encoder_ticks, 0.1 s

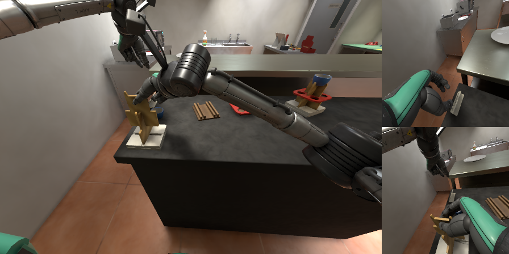R joints 82 12 -65 107 45 -68 105, 443 212 1159, -5 78 -62, 100 6 -1, 1, tips 16 38 125, 24 54 126, 7 55 125, -10 43 56, -22 42 51. L joints 127 36 -111 64 -99 77 -94, 681 288 1196, 24 -21 -95, -61 -79 2, 26, tips 15 -26 124, 24 -67 126, 6 -68 125, -10 -40 66, -22 -39 59. Torso joints 268. Base. Head 8 34. Camera 131 12 1332, 76 12 -64, 14 -99 -1
2983,2183,1314,3269,2562,1275,3247,1,16,38,125,24,54,126,7,55,125,-10,43,56,-22,42,51,3498,2457,786,2782,921,2923,975,26,15,-26,124,24,-67,126,6,-68,125,-10,-40,66,-22,-39,59,268,0,0,2048,2139,2435

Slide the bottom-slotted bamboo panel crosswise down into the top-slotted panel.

2964,2188,1300,3275,2544,1286,3250,0,17,50,121,22,47,123,6,50,123,-10,43,56,-22,42,51,3496,2456,786,2780,921,2922,974,26,15,-26,124,24,-67,126,6,-68,125,-10,-40,66,-21,-39,59,268,0,0,2048,2139,2435
